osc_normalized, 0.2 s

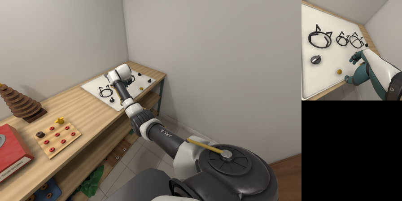R 701 -273 120, -1 0 -100, 91 -42 -1, 49, tips 15 15 125, 24 79 126, 6 78 125, -10 40 66, -21 39 59. Base. Head -36 41. Camera 92 -51 611, 57 -43 -70, -58 -81 4

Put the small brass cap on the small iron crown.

[0.008, 0.002, -0.268, -0.007, -0.007, 0.013, 0.12, 0.001, 0.013, 0.000, 0.000, -0.044, 0.000, 0.000, -0.044, 0.000, 0.000, 0.000, 0.000, 0.000, 0.000, 0.000, 0.000, 0.000, 0.000, 0.000, 0.000]
